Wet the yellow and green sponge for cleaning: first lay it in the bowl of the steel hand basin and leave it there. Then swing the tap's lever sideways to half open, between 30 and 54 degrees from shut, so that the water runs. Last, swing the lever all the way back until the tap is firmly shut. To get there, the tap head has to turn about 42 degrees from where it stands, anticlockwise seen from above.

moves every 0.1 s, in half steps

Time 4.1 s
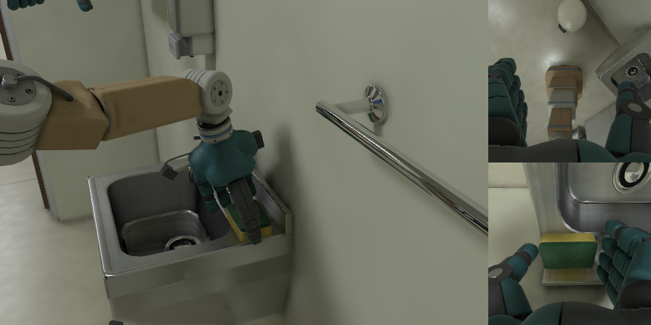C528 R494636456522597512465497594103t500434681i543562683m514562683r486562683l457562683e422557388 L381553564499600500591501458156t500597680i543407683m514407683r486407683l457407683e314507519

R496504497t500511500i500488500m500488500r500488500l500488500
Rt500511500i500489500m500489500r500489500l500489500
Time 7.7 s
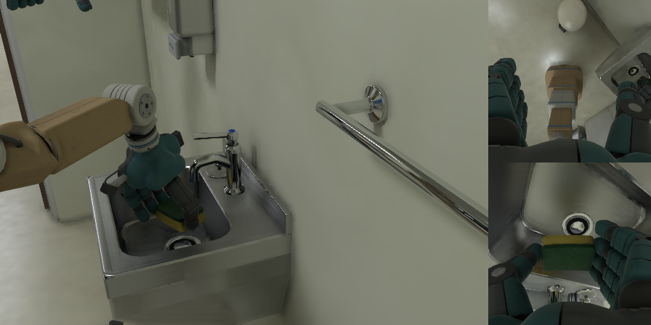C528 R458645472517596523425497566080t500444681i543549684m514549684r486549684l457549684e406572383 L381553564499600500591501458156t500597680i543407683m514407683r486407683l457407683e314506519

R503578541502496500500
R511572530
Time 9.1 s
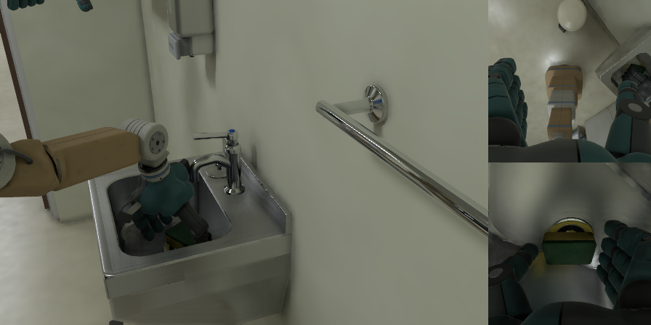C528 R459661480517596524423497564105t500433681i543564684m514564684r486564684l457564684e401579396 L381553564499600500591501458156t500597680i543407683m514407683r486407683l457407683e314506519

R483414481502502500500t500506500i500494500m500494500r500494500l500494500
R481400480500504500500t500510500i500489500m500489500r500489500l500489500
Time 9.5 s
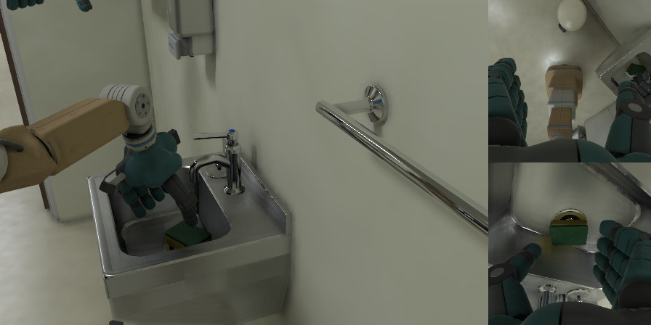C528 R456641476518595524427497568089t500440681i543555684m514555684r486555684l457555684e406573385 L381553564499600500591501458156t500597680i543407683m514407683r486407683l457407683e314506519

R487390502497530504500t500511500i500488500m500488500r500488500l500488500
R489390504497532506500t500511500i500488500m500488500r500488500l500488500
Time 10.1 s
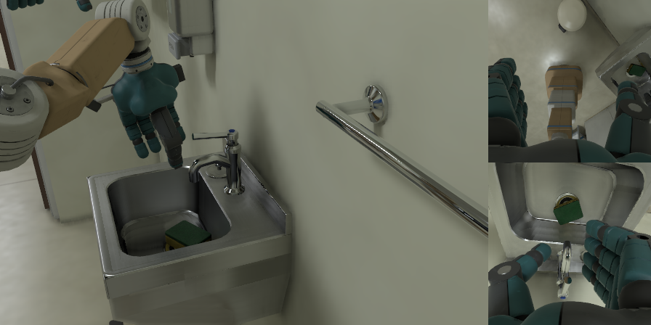C528 R458609480516598514455495589051t500457681i543533684m514533684r486533684l457533684e422558392 L381553564499600500591501458156t500597680i543407683m514407683r486407683l457407683e314506519

R554436528494522513500t500513499i500494499m500494499r500494499l500494499
R549456523497514508500t500503499i500498500m500498500r500498500l500498500
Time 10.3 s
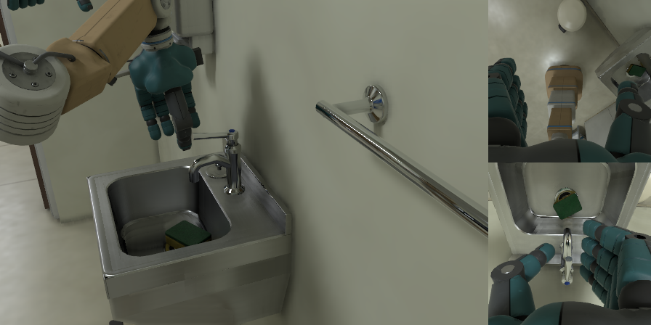C528 R465602483511599510463495593041t500463681i543530683m514530683r486530683l457530683e426554400 L382553564499600500591501458156t500597680i543407683m514407683r486407683l457407683e314506519

R542474516t500501500i500499500m500499500r500499500l500499500
R533484510t500504500i500498500m500498500r500498500l500498500
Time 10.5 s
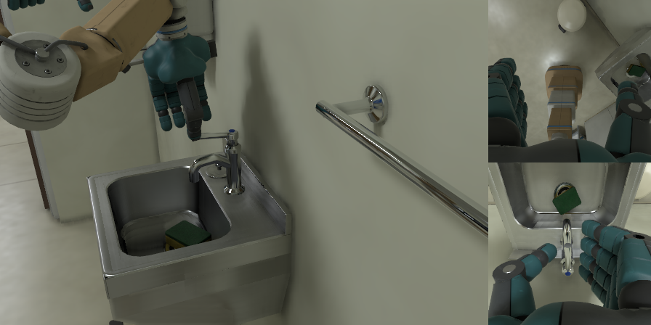C528 R470599486510599509466495594039t500465680i543529683m514529683r486529683l457529683e428552405 L382553565499600500591501458156t500597680i543407683m514407683r486407683l457407683e314507519

R519492506500500498500t500503500i500499500m500499500r500499500l500499500
Rt500501500
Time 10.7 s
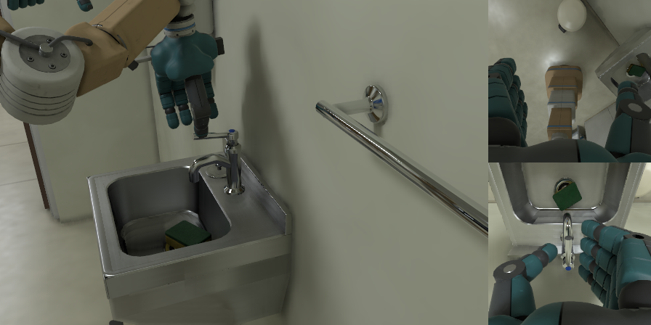C528 R473599486509599509466495594036t500467680i543528683m514528683r486528683l457528683e429551407 L381552564499600500591501458156t500597680i543407683m514407683r486407683l457407683e314507519

Rt500501500
Rt500503499i500499500m500499500r500499500l500499500
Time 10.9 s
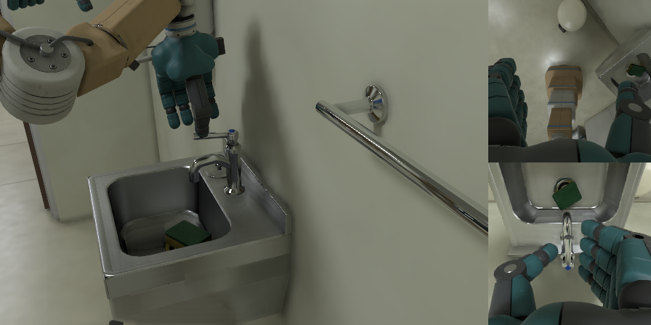C528 R473599487510599509466495594035t500467680i543528683m514528683r486528683l457528683e429551407 L381553564499600500591501458156t500597680i543407683m514407683r486407683l457407683e314507519

Rt500501500i500501500m500501500r500501500l500501500
Rt500503500i500499500m500499500r500499500l500499500
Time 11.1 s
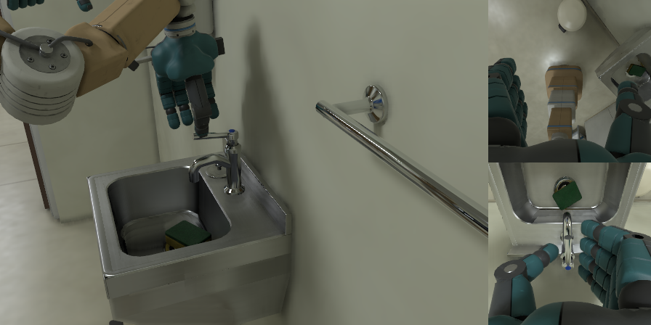C528 R473599487510599509466495594034t500468680i543528683m514528683r486528683l457528683e429551407 L381553564499600500591501458156t500597680i543407683m514407683r486407683l457407683e314507519

R500498498
R504508501t500503500i500498500m500498500r500498500l500498500
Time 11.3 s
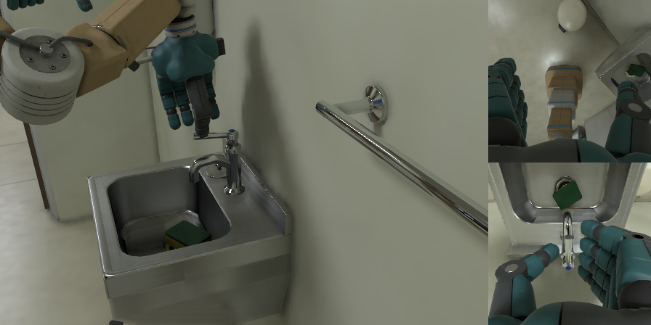C528 R473599487510599509466495594032t500469680i543527683m514527683r486527683l457527683e428551407 L381553564499600500591501458156t500597680i543407683m514407683r486407683l457407683e314507519

R506518501t500501500i500499500m500499500r500499500l500499500
R506524501t500503500i500499500m500499500r500499500l500499500
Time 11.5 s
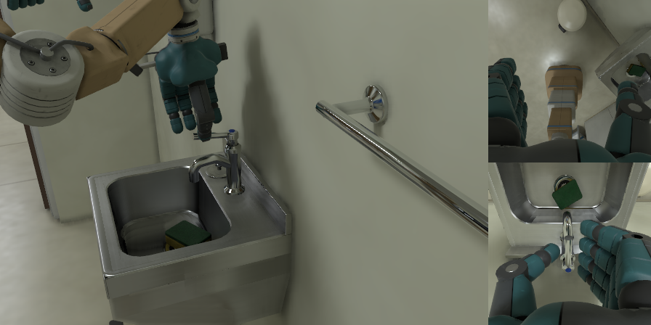C528 R474602487510599509466495594031t500470680i543527683m514527683r486527683l457527683e428552408 L381553564499600500591501458156t500597680i543407683m514407683r486407683l457407683e314507519

R506522501t500501500
R502518500t500504500i500495500m500495500r500495500l500495500
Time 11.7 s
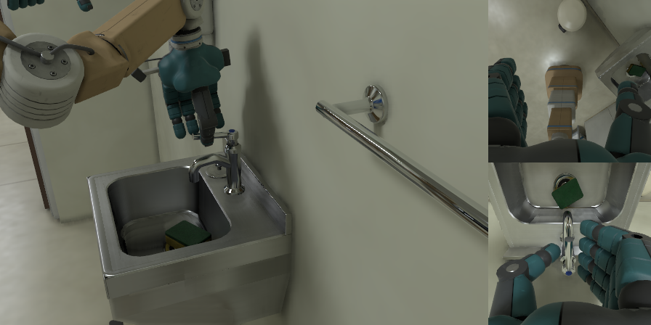C528 R475605488510599509466495594029t500471680i543526683m514526683r486526683l457526683e427554409 L381553564499600500591501458156t500597680i543407683m514407683r486407683l457407683e314507519

R498512500t500504500
Rt500504500i500495500m500495500r500495500l500495500
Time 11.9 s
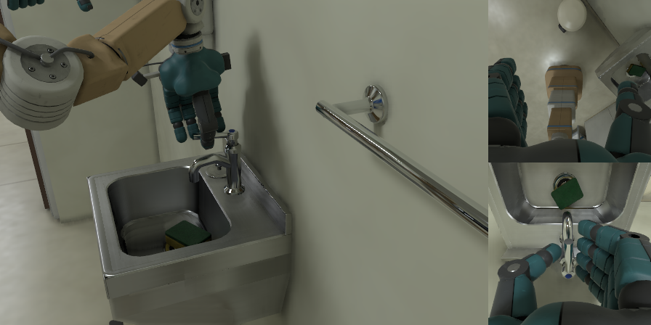C528 R475607488510599509466495594023t500473680i543522683m514522683r486522683l457522683e426555410 L381553564499600500591501458156t500597680i543407683m514407683r486407683l457407683e314507519

Rt500504500i500495500m500495500r500495500l500495500
Rt500504500i500495500m500495500r500495500l500495500
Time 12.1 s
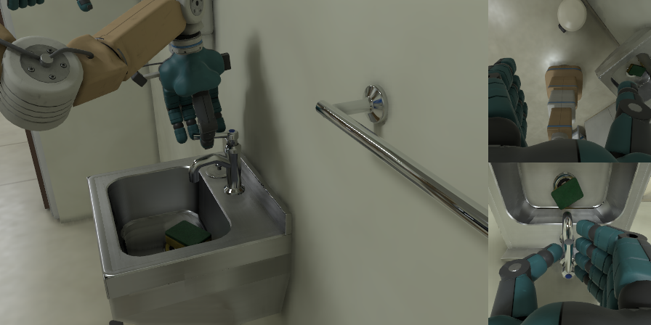C528 R475607488510599509466495594019t500475680i543520683m514520683r486520683l457520683e426555410 L381553564499600500591501458156t500597680i543407683m514407683r486407683l457407683e314507519

Rt500504500i500495500m500495500r500495500l500495500
Rt500504500i500495500m500495500r500495500l500495500
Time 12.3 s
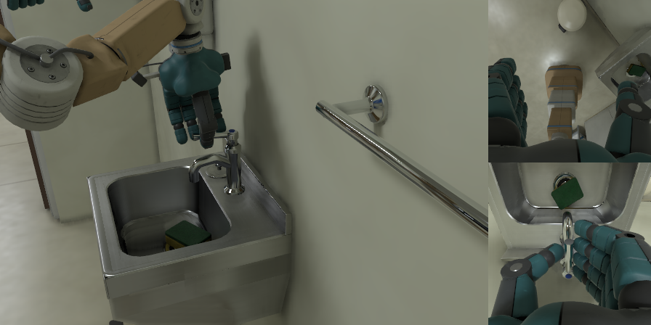C528 R475607488510599509466495594014t500477680i543517683m514517683r486517683l457517683e426555409 L381553564499600500591501458156t500597680i543407683m514407683r486407683l457407683e314507519

Rt500504500i500495500m500495500r500495500l500495500
Rt500504500i500495500m500495500r500495500l500495500
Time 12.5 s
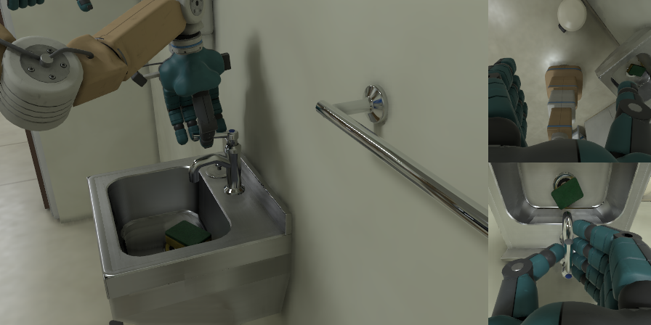C528 R475607488510599509466495594010t500479680i543514684m514514684r486514684l457514684e426555409 L381553564499600500591501458156t500597680i543407683m514407683r486407683l457407683e314507519

R497496495500498500500t500499500i500495500m500495500r500501500l500495500
R499496494500492502500i500495500m500495500l500500499
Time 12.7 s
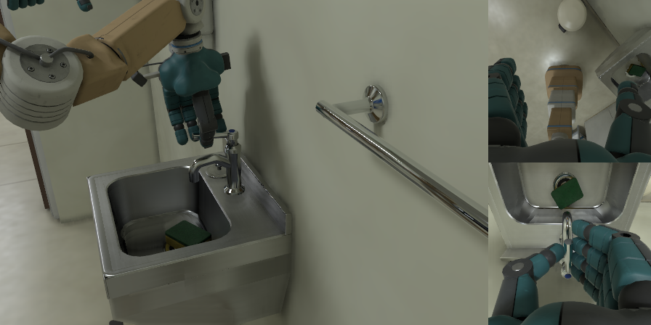C528 R475607488510599509464495593010t500478680i543513684m514513684r486514684l457513684e426555409 L381553564499600500591501458156t500597680i543407683m514407683r486407683l457407683e314507519

R502498488500486502500i500494500m500499500
R503498482500478500500t500504499i500498499m500498499r500498499l500498499
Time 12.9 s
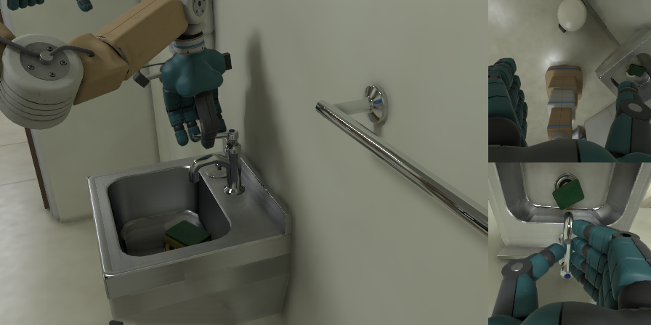C528 R476607487509599510458495591010t500478680i543513684m514513684r486514684l457513684e427554409 L381553565499600500591501458156t500597680i543407683m514407683r486407683l457407683e314507519

R506496477500470500500t500509497i500495498m500496498r500496498l500495498
R510496477502466500500t500514495i500493497m500494497r500494497l500493497
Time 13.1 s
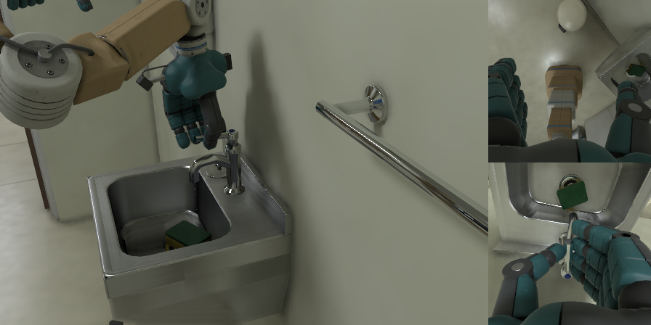C528 R477607485507599511447494584008t500479680i543513684m514513684r486513684l457513684e428553407 L381553564499600500591501458156t500597680i543407683m514407683r486407683l457407683e314507519

R512496478502464500500
R513496476500464500500m500494498r500494498
